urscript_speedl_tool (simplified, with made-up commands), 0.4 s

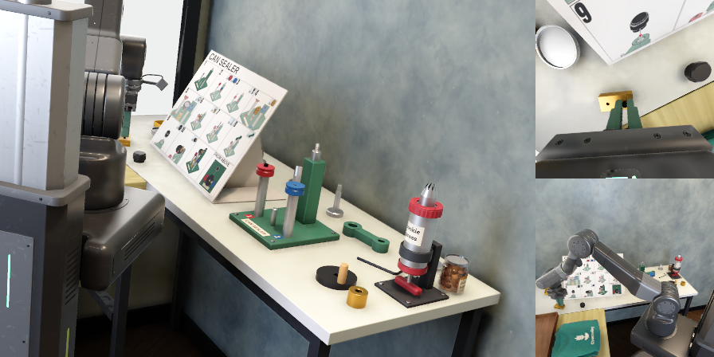R -305 605 1979, 0 100 0, 13 0 -99, 8. Base. Camera 642, 5 33 94, 99 -14 0

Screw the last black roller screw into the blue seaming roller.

speedl(in_tool([0.008, 0.014, -0.069, 0.00, 0.00, 0.01]), a=5)
rq_move(255)
set_base([0.000, 0.000, 0.000])
